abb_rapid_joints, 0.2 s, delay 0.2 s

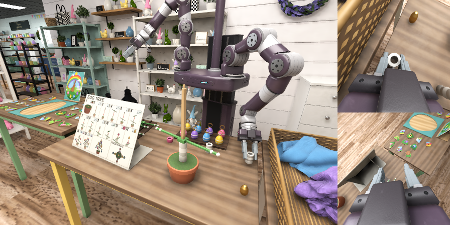R joints 49 -8 4 140 -84 -18 67, 354 -415 1225, 68 -31 -66, -41 -91 0, 56. L joints 67 64 48 105 -22 -77 -19, 241 407 803, 56 40 -73, 58 -81 0, 31. Torso joints 803. Base. Camera 934 618 1269, -63 -68 -36, -73 68 -1
T_ROB_R: MoveAbsJ [48.6,-8.2,3.9,140.4,-84.3,-18.2,66.9], vmax, fine, tool0;
T_ROB_R: g_MoveTo 56.1;
T_ROB_L: MoveAbsJ [66.9,64.4,48.1,104.7,-21.8,-77.1,-18.7], vmax, fine, tool0;
T_ROB_L: g_MoveTo 31.5;
Set_torso [803.0];
Set_base [0.0,0.0,0.0];

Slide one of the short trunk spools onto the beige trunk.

T_ROB_R: MoveAbsJ [48.5,-8.2,4.6,140.2,-83.1,-18.2,65.7], vmax, fine, tool0;
T_ROB_L: MoveAbsJ [62.2,48.7,44.5,121.4,-23.0,-75.0,-17.9], vmax, fine, tool0;
T_ROB_L: g_MoveTo 21.6;
Set_torso [804.7];
Set_base [0.1,0.1,0.0];
